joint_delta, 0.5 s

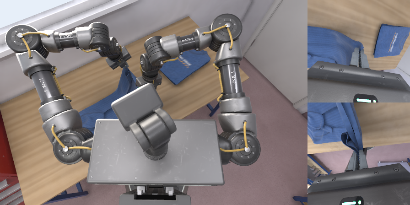R joints 108 0 -96 111 -65 25 -6, 351 46 251, -24 13 -96, 49 -84 -23, 6. L joints 111 32 -106 116 -67 1 26, 526 166 252, 25 -17 -95, 49 -83 27, 4. Torso joints 764. Base. Camera -33 -6 1021, 41 2 -91, 1 -100 -2

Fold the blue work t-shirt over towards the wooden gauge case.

R499515495494498503491501 L494477501458503512471496 B492500520
